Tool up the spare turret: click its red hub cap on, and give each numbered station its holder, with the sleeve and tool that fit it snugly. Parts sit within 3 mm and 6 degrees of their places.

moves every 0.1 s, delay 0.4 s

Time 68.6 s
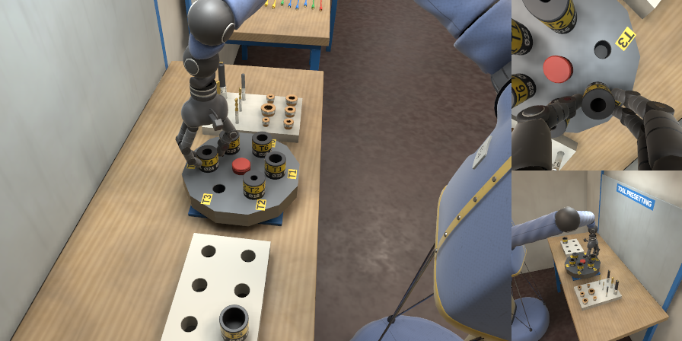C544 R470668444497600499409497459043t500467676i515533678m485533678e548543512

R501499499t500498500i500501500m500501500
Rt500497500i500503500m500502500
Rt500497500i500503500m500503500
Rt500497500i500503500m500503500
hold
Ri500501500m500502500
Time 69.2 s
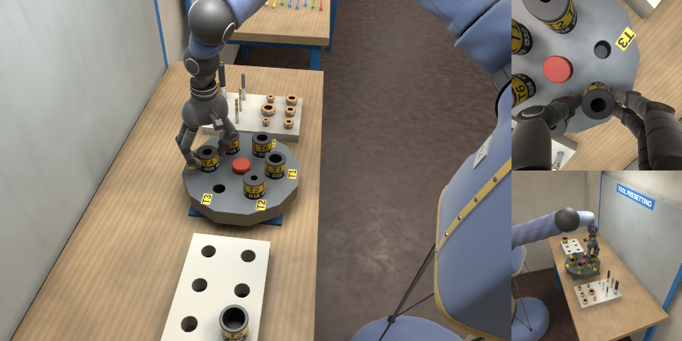C544 R470668444497600499409497459049t500464676i515536678m485535678e548543512

Rt500499500
Rt500499500
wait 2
R501489498t500496500i500503500m500503500
R501480497
R502476493i500503500e503487494
R503479485
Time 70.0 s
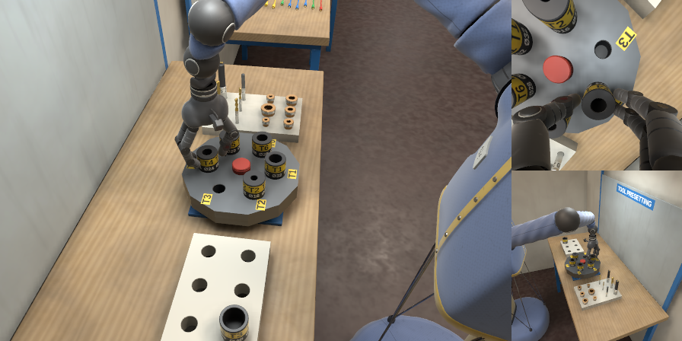C544 R470668444497600499409497459055t500461676i515538678m485538678e548543512

R505483473
R507488462
R509492453e484495477
R511493447e482495472
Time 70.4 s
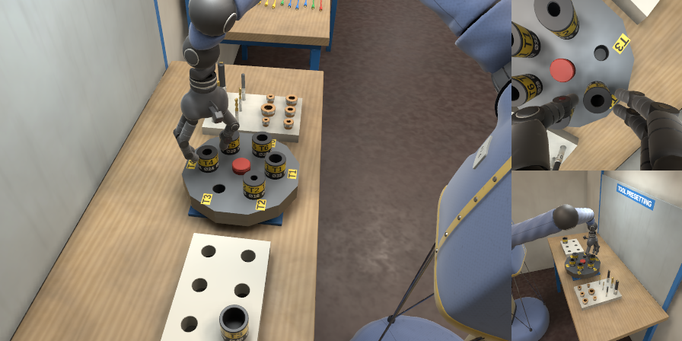C544 R471659440497600499409497459061t500457676i515541678m485541678e550538510

R512495445e481497471
R511497446e480500471
R511498446e479501470
R511499446e479502468
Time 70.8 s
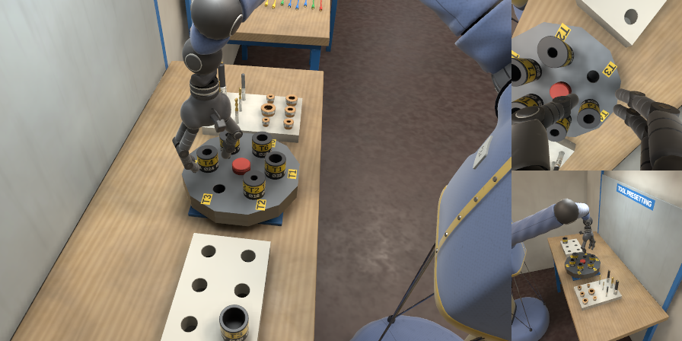C544 R474656423497600499409497459061t500457676i515541678m485541678e544535501

R511500445e480503467
R511500445e480503465
R511500445e481503464
R511501446e482504463
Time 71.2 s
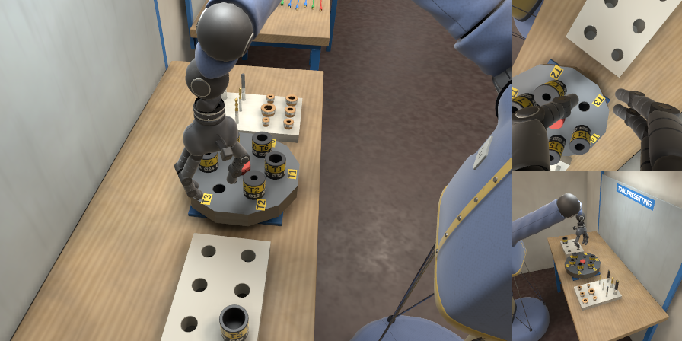C544 R478656401497600500409497459061t500457676i515541678m485541678e536534487

R511502446e483505463
R511502446e483505460
R511502445e484506459
R511504446500500499500e485508458
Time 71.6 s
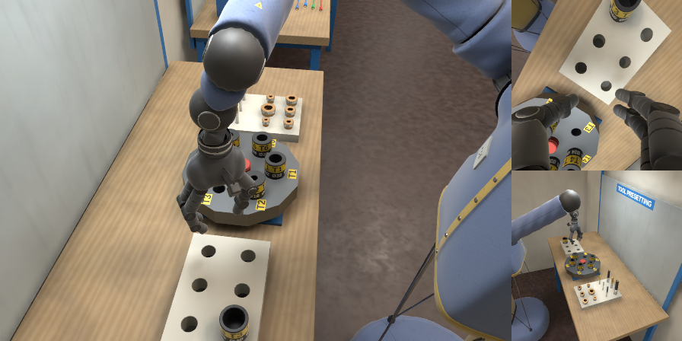C544 R482656379497600500409497459061t500457676i515541678m485541678e528534471

R511506448e486509459
R510508451e488509461
R509511459e490510467
R507512468
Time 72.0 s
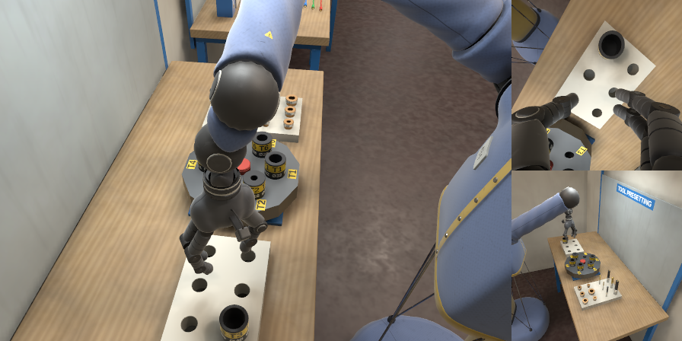C544 R487658356498600500409498459061t500457676i515541678m485541678e521536453

R504512480
R503512490
R501508497
R501503499
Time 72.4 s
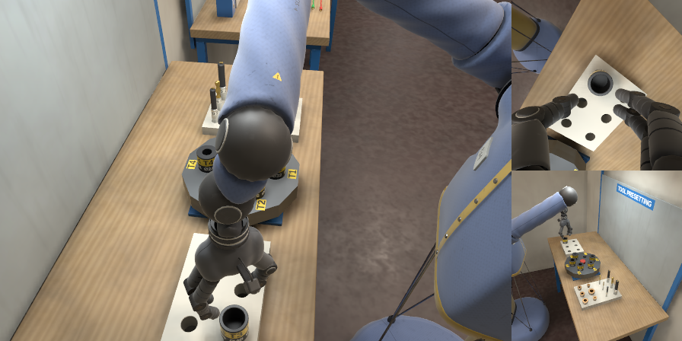C544 R490662339498600500409499459061t500457676i515541678m485541678e517539437

hold
hold
hold
hold
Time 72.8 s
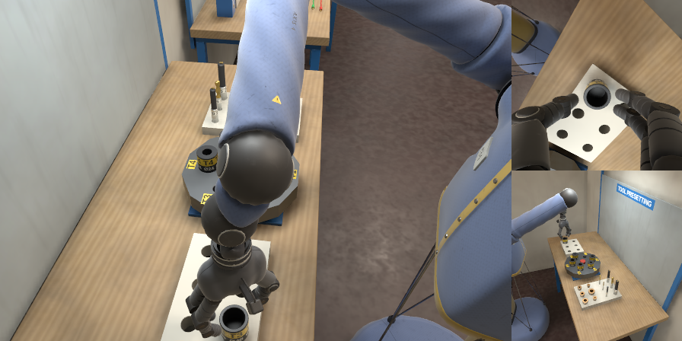C544 R490666336498600500409498459061t500457676i515541678m485541678e515542435

R501500500
hold
R501499500
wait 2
R502502500
R502506500
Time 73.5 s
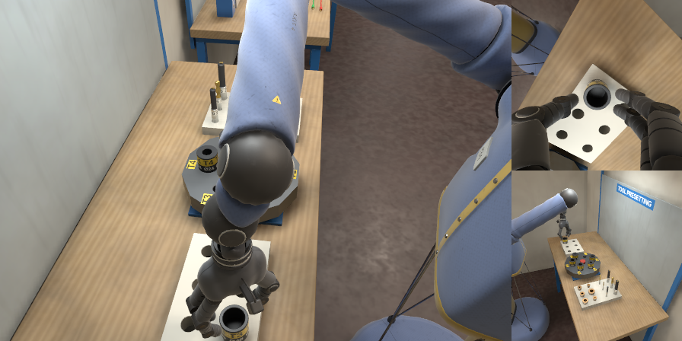C544 R490666336498600500409498459061t500457676i515541678m485541678e515542435

R501509500
R501511500
R501512500
R501511500t500504500i500496500m500495500e497507500
R501508499t500505500i500495500e498504500
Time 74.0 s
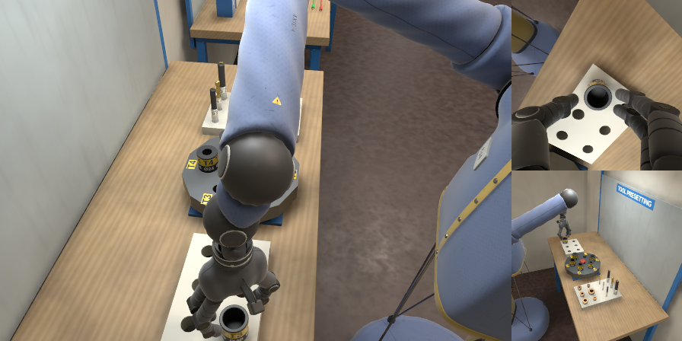C544 R490668337498600500409498459061t500457676i515541678m485541678e515544435

R501504499i500495500m500494500
Rt500505500i500495500m500494500
R501500500t500505500i500495500m500494500
Rt500505500i500495500m500499499
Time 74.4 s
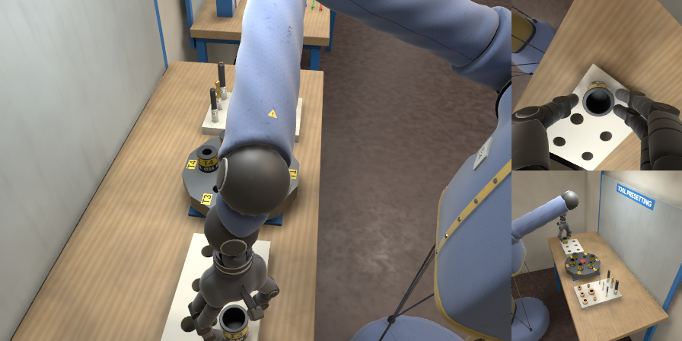C544 R490673337498600500409498459058t500459676i515539678m485539678e514546435

Rt500505500i500501500m500500499
Rt500504499i500496499m500494499
Rt500513496i500488497m500486497
Rt500521493i500480495m500479495
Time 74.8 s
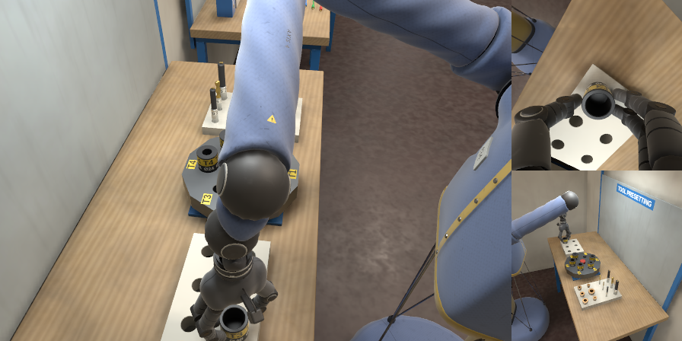C544 R490674337498600500409498459047t500465676i515535678m485535679e513547434

Rt500523492i500480494m500478494
Rt500523492i500480494m500478494
hold
R501497500i500480495
R501489500
R501479500
R501469500
R501466501e510480507
R499467509e510481512
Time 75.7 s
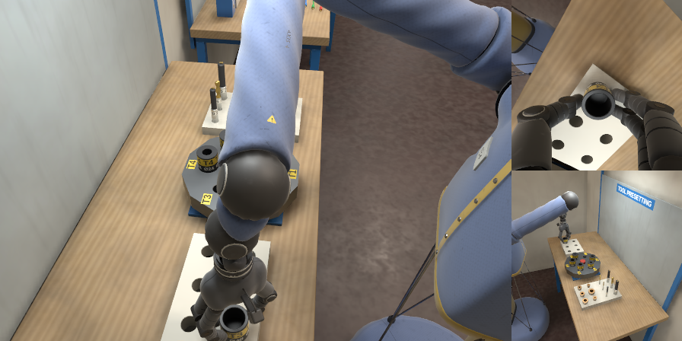C544 R490674337498600500409498459043t500467676i515533678m485533678e514546435

R498472519e510484521
R496478532e510488532
R495482543e511491540
R493484549500500500500e513491545
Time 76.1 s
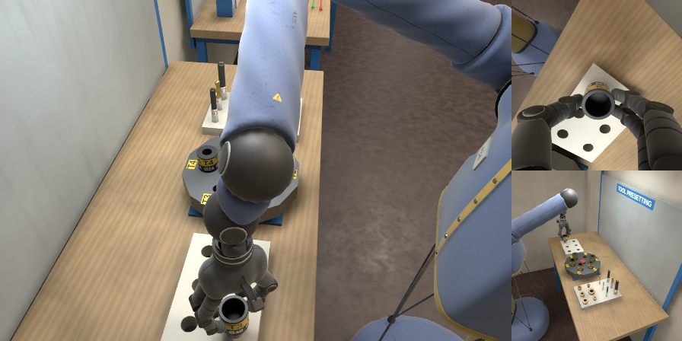C544 R490663337498600499409498459043t500467676i515533678m485533678e517539438

R493487551e515492545
R493488551e516494544
R494489552e517495543
R493490552e518495541
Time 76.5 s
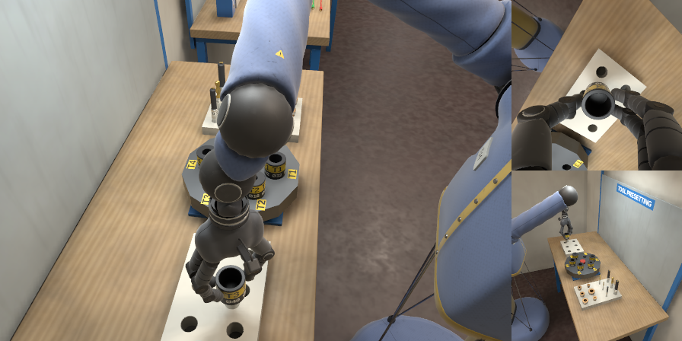C544 R488655352498600499409498459043t500467676i515533678m485533678e522534453

R493492552e518497540
R493492551e518499538
R493493551e519499536
R493493551e520499535
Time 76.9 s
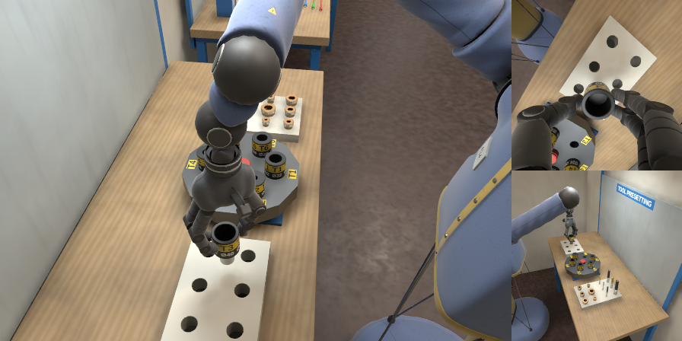C544 R485651374498600499409498459043t500467676i515533678m485533678e530532472

R493495551e520500534
R493496549e519502531
R494499545e517504528
R495502538e514505523
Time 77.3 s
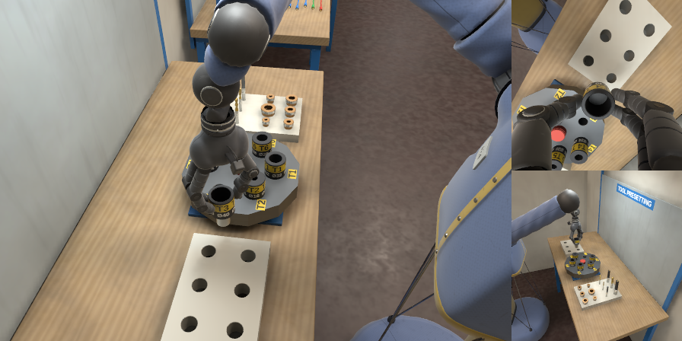C544 R482650396498600499409498459043t500467676i515533678m485533678e538531488

R496506530e509506517
R498509517e503508510
R499509507e498508505
R500505500e497506501
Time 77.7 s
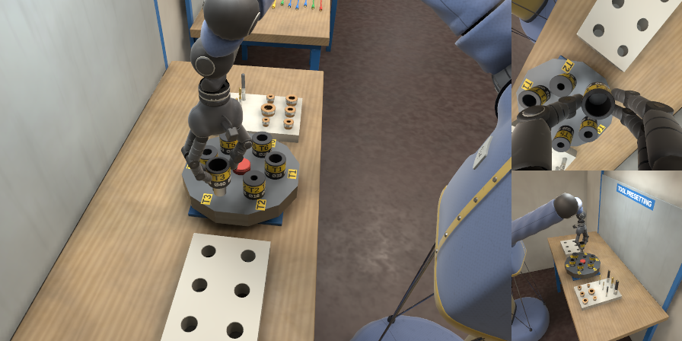C544 R480650417498600498409498459043t500467676i515533678m485533678e546532501

R500500499e498503500
Re499502500
R501497499
hold
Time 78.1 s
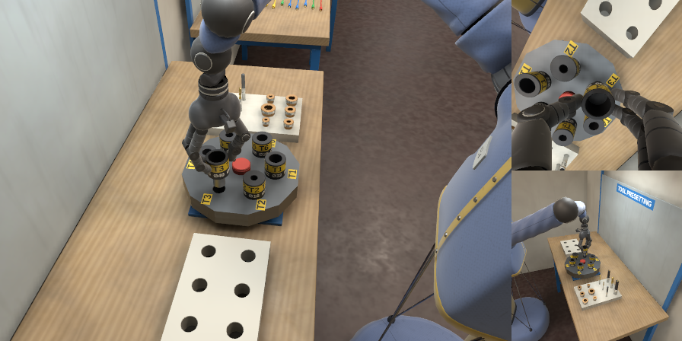C544 R478655424498600499409498459043t500467676i515533678m485533678e546535504

hold
hold
hold
R501496498
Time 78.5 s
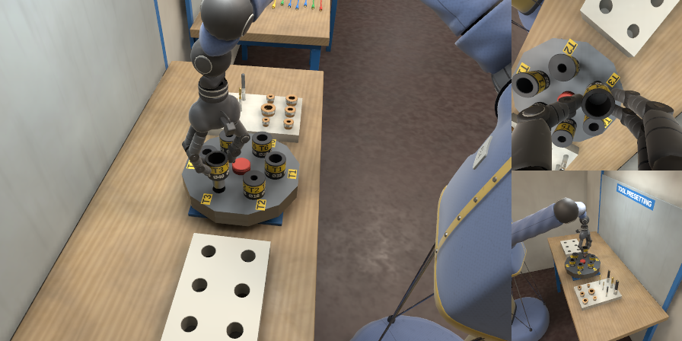C544 R478655424498600499409498459043t500467676i515533678m485533678e546535504

R501496497
hold
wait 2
R500499498
R500501498
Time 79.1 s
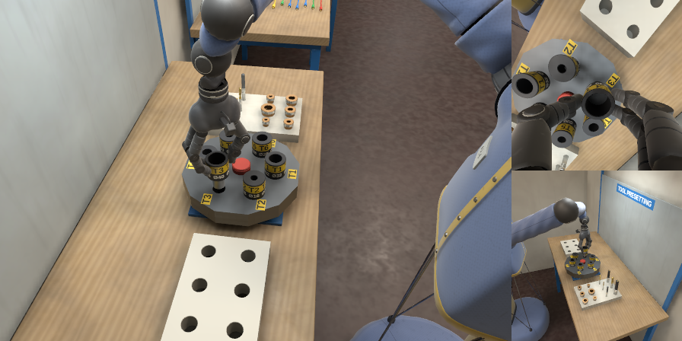C544 R478655424498600499409498459043t500467676i515533678m485533678e546535504

R500501498
R501501498
R501502498
R501504499
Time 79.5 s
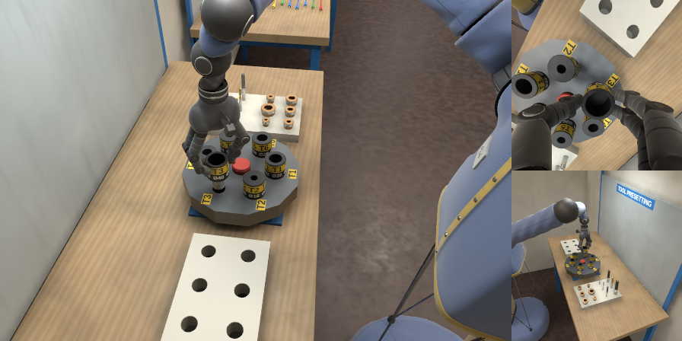C544 R478656424498600499409498459043t500467676i515533678m485533678e546536503

R500505499
R500506499
R501508499e496507500
R501510499e496507501
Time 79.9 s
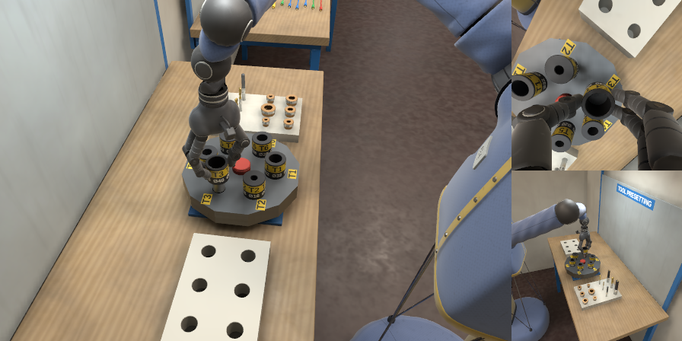C544 R478658423498600499409498459043t500467676i515533678m485533678e545537504

R501512499e495509501
R501511499e496510502
R501507498e497508501
R501503498e498505501
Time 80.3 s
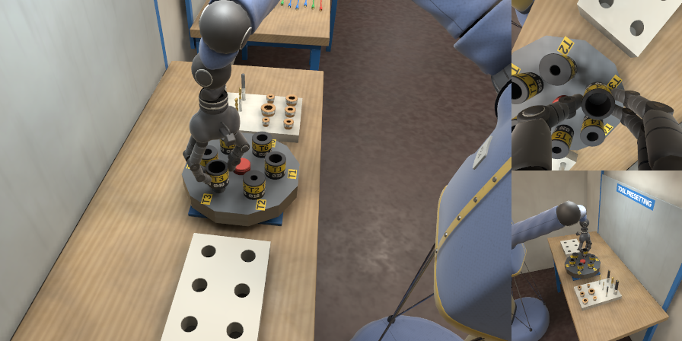C544 R478663424498600499409498459043t500467676i515533678m485533678e543540504

Re499503501
R501498499
hold
hold
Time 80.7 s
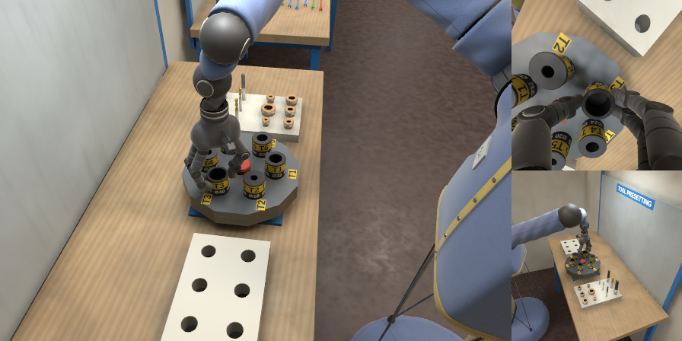C544 R478668424498600499409498459043t500467676i515533678m485533678e542542504

R501500499t500512497i500490498m500490498
Rt500501500i500499500m500499500
Rt500499500i500501500m500501500
Rt500497500i500503500m500502500
Rt500497500i500503500m500503500
Rt500497500i500503500m500503500
Rm500503500
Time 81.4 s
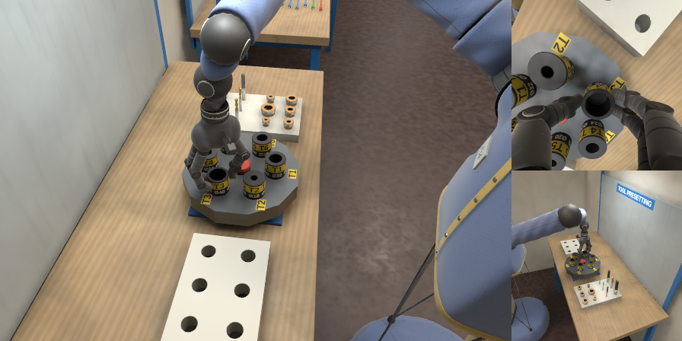C544 R478668424498600499409498459046t500466676i515534678m485534678e542543504

Rt500498500
hold
hold
hold
hold
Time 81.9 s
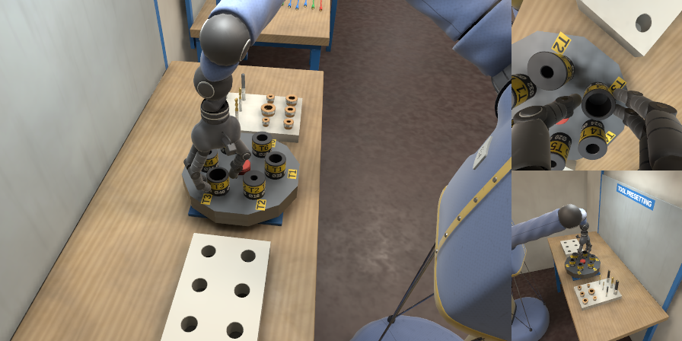C544 R478668424498600499409498459055t500461676i515538678m485539678e542543504

R500489498t500496501i500503500m500503500
R501479499t500499501i500500499m500500499e507489501
R503472504m500499500e512485504
R505474512t500501500i500499500e516486509
R510479525m500499500e522491519
R514485537e528495528
R517491546e532499533
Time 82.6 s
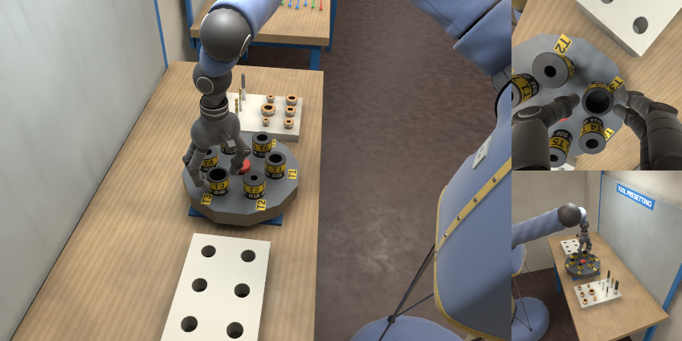C544 R478663424498600499409498459057t500459677i515539678m485539678e545538504

R518495550e535502534
R519498551e535505534
R519500550e535507533
R519501550e535509532
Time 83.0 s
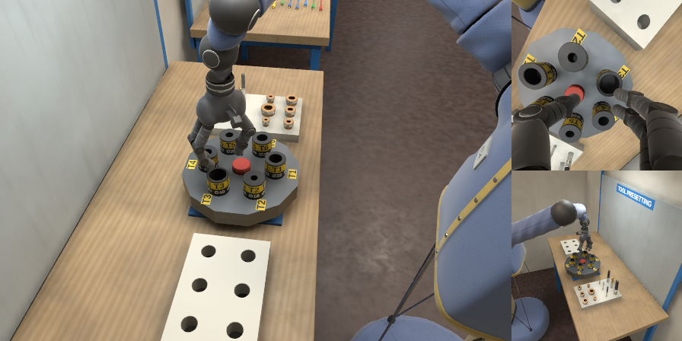C544 R483655436498600499409497459056t500460677i515538678m485538678e556535515

R519504551e536510530
R519505551e536510528
R520505551e536511527
R519506550e536512526
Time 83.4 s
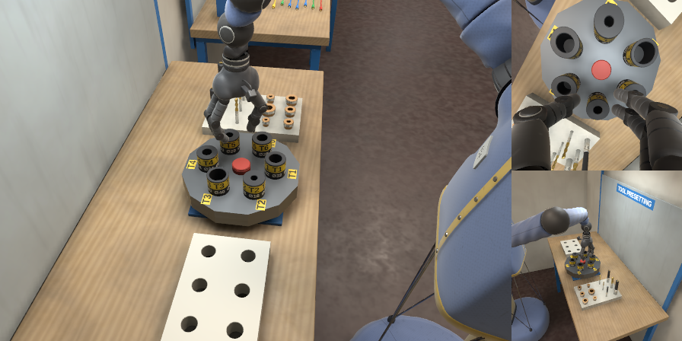C544 R491655458498600498409497459056t500460677i515538678m485538678e572537529

R519507550e536514524
R519509550e535515522
R519510549e534515520
R518513548
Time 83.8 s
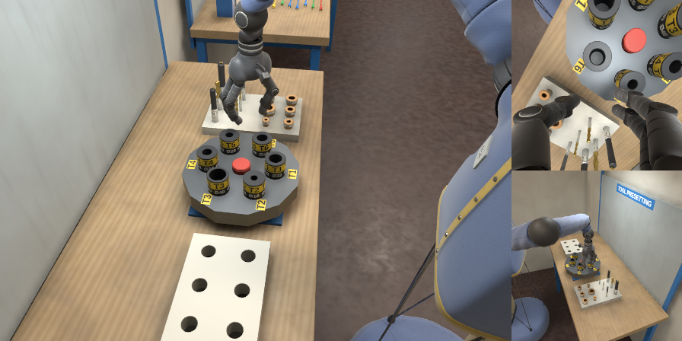C544 R499658480498600498409497459056t500460677i515538678m485538678e588541541

R517516544
R513519535
R510520526e512514509
R506518514
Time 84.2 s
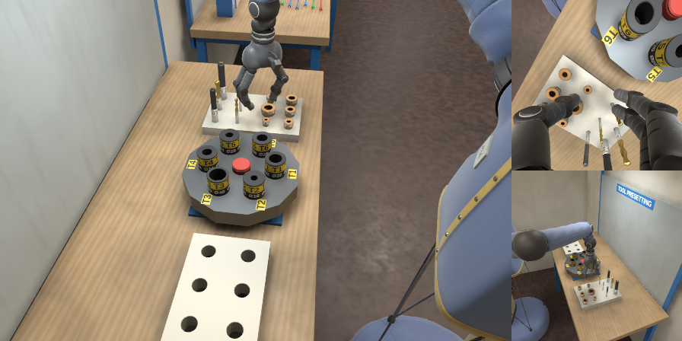C544 R507663501498600498409497459056t500460677i515538678m485538678e603548550

R502514505
R501509500
R501503499
hold
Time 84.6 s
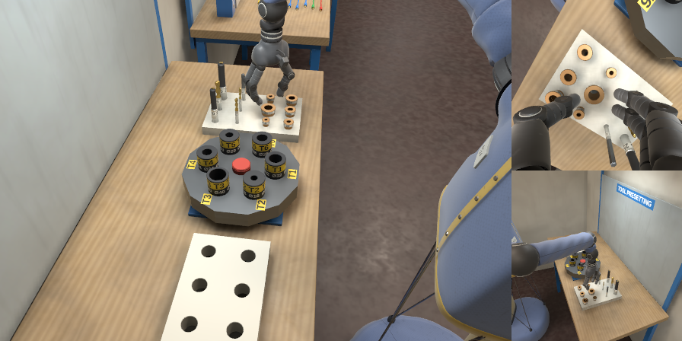C544 R512671515498600498409497459056t500460677i515538678m485538678e610554554

hold
hold
R499501498
R498504497
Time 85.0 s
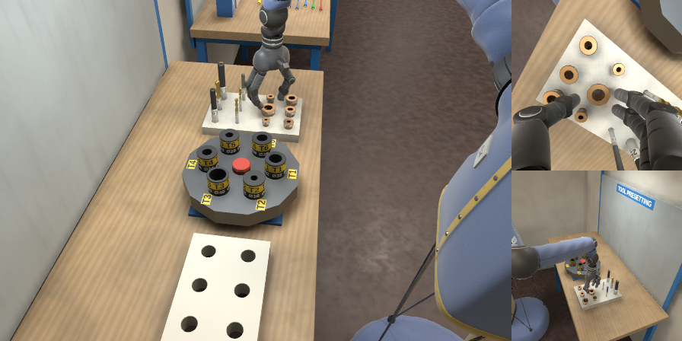C544 R512675516498600499409498459056t500460677i515538678m485538678e609555555

R499507497
R500509498
R501510499
R501509499t500505500i500496500m500496500
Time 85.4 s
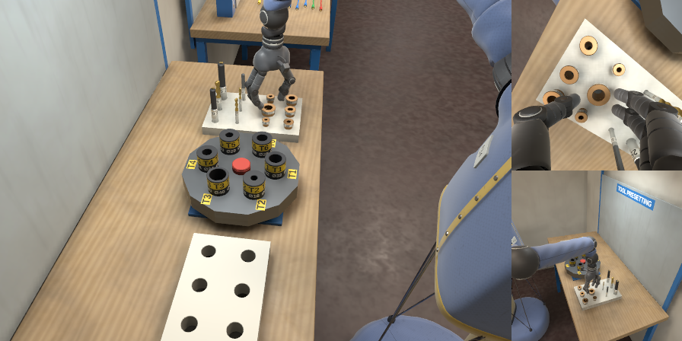C544 R512676516498600499409498459056t500460677i515538678m485538678e608556554

R501507499t500506500i500495500m500495500
R501504498t500506500i500495500m500495500
Rt500506499i500495500m500495500
R500499499t500506499i500495500m500495500
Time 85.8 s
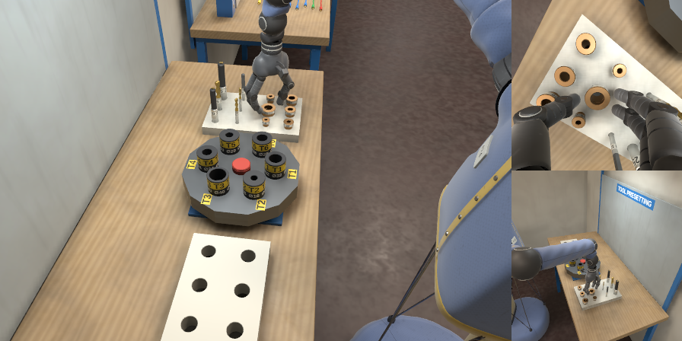C544 R512680516498600499409498459056t500460677i515538678m485538678e607558555

Rt500501500i500495500m500495500
Rt500501500i500499500m500499500
Rt500506498i500497499m500497499
Rt500511497i500494498m500494498
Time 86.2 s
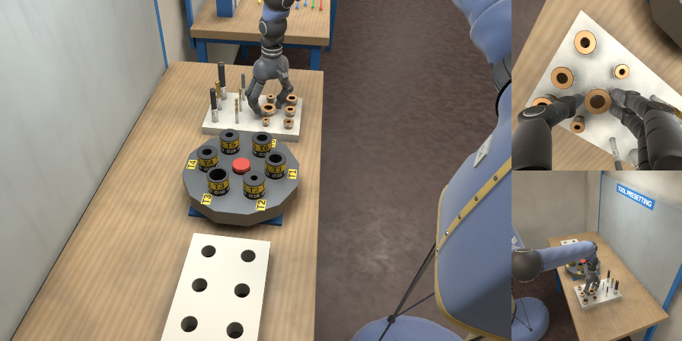C544 R512682516498600499409498459043t500467677i515532678m485532678e607559555

Rt500513496i500491497m500491497
hold
Rt500512497i500491498
hold
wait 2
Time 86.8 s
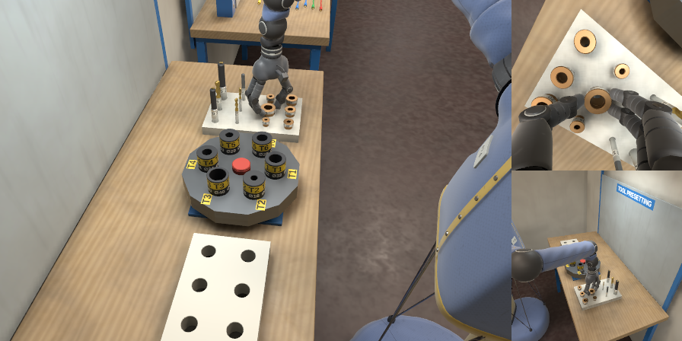C544 R511682516498600499409498459039t500469676i515530678m485530678e607559555

R501488498e502494498
R501476498
R499465494
R497459488
R492459476e490479489
R487462464e481477485
R484468455e473478482
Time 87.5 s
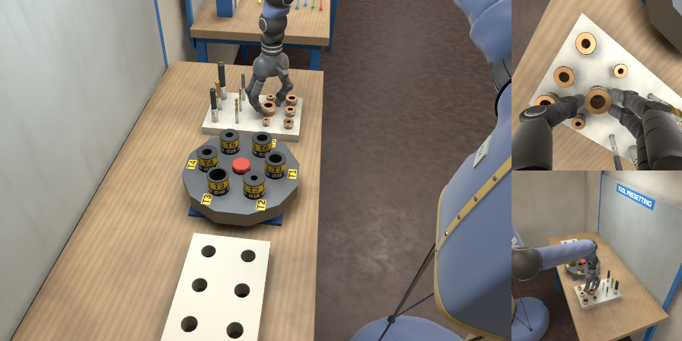C544 R512676516498600499409497459039t500469676i515530678m485530678e609555554

R483473451e471482482
R483477449e469484481
R483480449e468485479
R483482448e467486478
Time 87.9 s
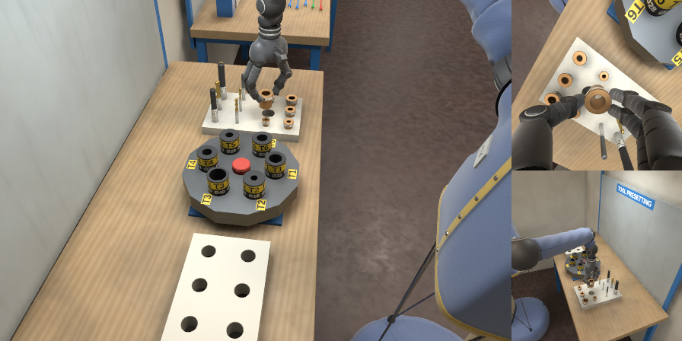C544 R507661505497600499409497459039t500469676i515530678m485530678e602545548

R482484448e467488477
R482485447e467489475
R483486447e467490474
R482486446e467491473
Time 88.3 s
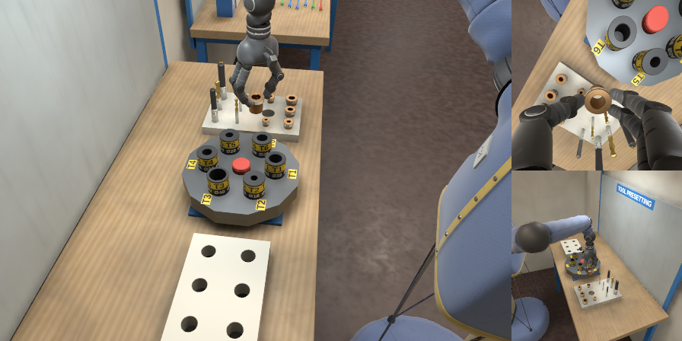C544 R500652484498600499409498459039t500469676i515530678m485530678e588538539

R482487447e467492471
R483489447e467493470
R483491447e467495469
R483495448e467498469
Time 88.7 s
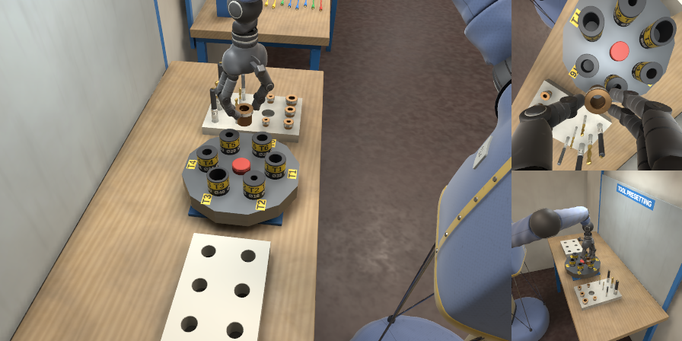C544 R492647462498600500409498459039t500469676i515530678m485530678e573532526

R484499450e469501469
R486504458e473504474
R490509468e477508481
R494513481e484510491
